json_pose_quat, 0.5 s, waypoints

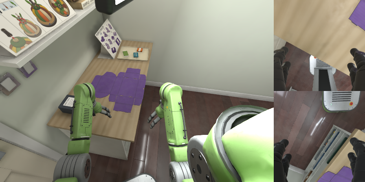R 364 -279 152, 0 0 -100, 0 100 0, 126, tips 18 -74 147, 18 74 147, -18 74 147, -18 -74 147. L 529 75 120, 0 0 -100, 0 -100 0, 126, tips 18 74 147, 18 -74 147, -18 -74 147, -18 74 147. Base. Head -20 50. Camera 104 -27 807, 61 -23 -76, -35 -94 0
{"right": {"position": [0.364, -0.279, 0.152], "rotation": [0.001, 0.000, -1.000, 0.000], "gripper": 0.126, "thumb": [0.018, -0.074, 0.147], "index": [0.018, 0.074, 0.147], "middle": [-0.018, 0.074, 0.147], "ring": [-0.018, -0.074, 0.147]}, "left": {"position": [0.529, 0.075, 0.120], "rotation": [0.000, 1.000, 0.000, -0.001], "gripper": 0.126, "thumb": [0.018, 0.074, 0.147], "index": [0.018, -0.074, 0.147], "middle": [-0.018, -0.074, 0.147], "ring": [-0.018, 0.074, 0.147]}, "base": [0.000, 0.000, 0.000], "head": [-0.357, 0.868]}

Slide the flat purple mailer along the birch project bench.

{"right": {"position": [0.364, -0.280, 0.151]}, "left": {"position": [0.530, 0.074, 0.120]}, "base": [-0.007, -0.136, 0.142]}
